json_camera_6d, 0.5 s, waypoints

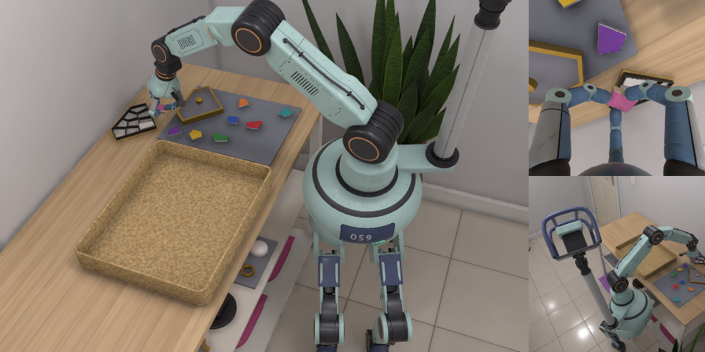R -317 -204 1875, -23 58 78, -96 -2 -27, 25, tips 0 -18 131, 20 9 132, -19 9 132. Base. Camera 1241, -4 -71 -71
{"arm": {"position": [-0.317, -0.204, 1.875], "rotation": [0.139, 0.815, -0.562, -0.963, -0.021, -0.268], "gripper": 0.025, "thumb": [0.000, -0.018, 0.131], "index": [0.020, 0.009, 0.132], "middle": [-0.019, 0.009, 0.132]}, "base": [0.000, 0.000, 0.000]}

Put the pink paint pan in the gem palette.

{"arm": {"position": [-0.374, -0.218, 1.899], "rotation": [0.232, 0.738, -0.634, -0.970, 0.126, -0.209], "gripper": 0.010, "thumb": [0.000, -0.017, 0.130], "index": [0.003, 0.006, 0.122], "middle": [-0.002, 0.007, 0.122]}, "base": [0.000, 0.000, 0.000]}
